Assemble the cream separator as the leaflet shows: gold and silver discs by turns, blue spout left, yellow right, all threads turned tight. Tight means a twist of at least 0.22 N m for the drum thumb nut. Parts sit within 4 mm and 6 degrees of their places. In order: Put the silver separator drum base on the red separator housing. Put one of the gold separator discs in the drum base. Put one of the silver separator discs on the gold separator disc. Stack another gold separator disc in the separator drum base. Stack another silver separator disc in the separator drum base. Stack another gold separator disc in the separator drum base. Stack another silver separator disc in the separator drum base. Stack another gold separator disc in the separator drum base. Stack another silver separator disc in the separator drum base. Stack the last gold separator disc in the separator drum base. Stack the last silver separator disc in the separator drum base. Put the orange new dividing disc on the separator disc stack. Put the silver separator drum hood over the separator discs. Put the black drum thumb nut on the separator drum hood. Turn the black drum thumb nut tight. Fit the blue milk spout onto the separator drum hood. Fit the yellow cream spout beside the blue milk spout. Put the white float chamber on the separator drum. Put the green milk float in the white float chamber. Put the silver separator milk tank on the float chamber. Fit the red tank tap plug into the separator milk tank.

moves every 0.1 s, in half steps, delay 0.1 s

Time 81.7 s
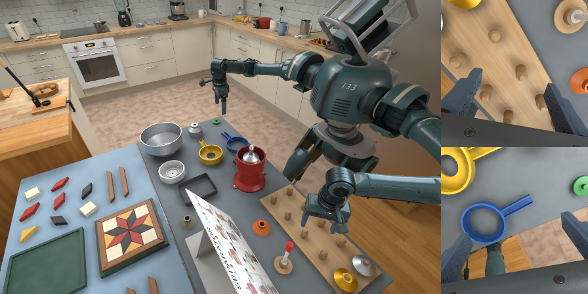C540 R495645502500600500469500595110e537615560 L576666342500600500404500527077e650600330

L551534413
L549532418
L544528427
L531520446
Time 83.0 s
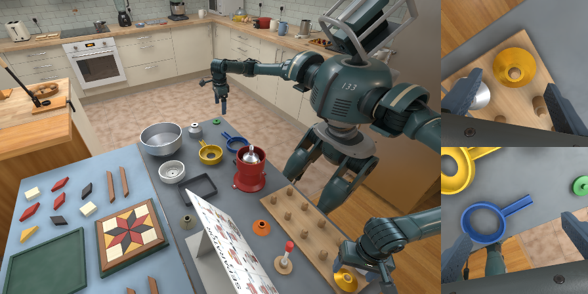C540 R495645502500600500469500595110e537615560 L592678315500600500404500527077e663603332

L498542501
L498542501
L501534502
L500524500
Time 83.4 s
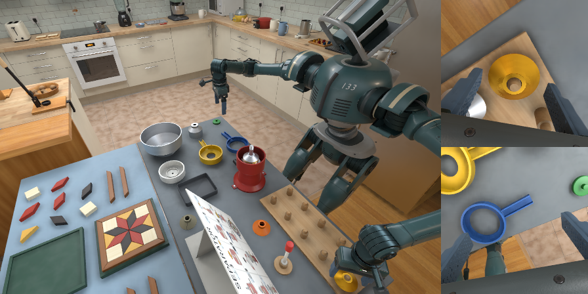C540 R495645502500600500469500595110e537615560 L592686315500600500404500527077e661605331

L500516500500500500480
L500508500
hold
hold
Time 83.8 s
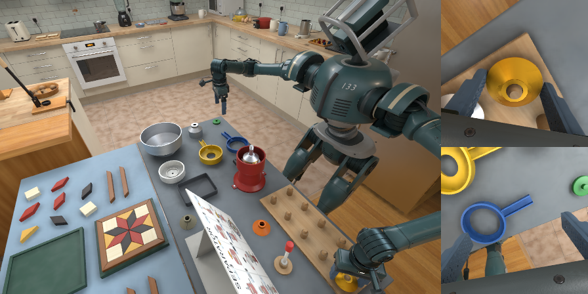C540 R495645502500600500469500595110e537615560 L592689316500600500404500527063e660606331

L500500500
hold
hold
L500500500500500500490
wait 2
L500488500
L500470500
L496446506
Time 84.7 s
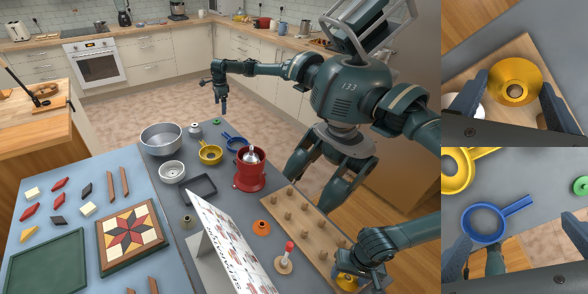C540 R495645502500600500469500595110e537615560 L592687315500600500404500527063e661606331

L491428515e508474498
L477432537e497480499
L464444560e480488496
L456458577
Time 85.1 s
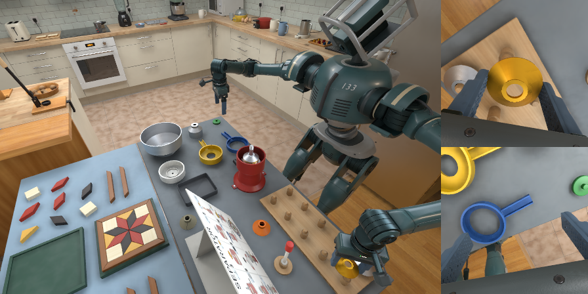C540 R496645502500600500469500595110e537615560 L589674321500600500404500527063e662602331

L449462587
L447466590
L446468588
L448468588
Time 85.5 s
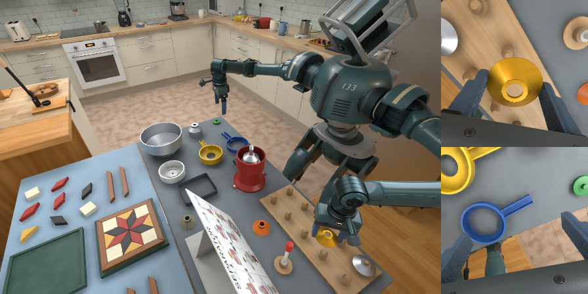C540 R495645502500600500469500595110e537615560 L578665340500600500404500527063e653600330

L448468589
Re500500500 L447466590e424482506
L448466588
L448468588
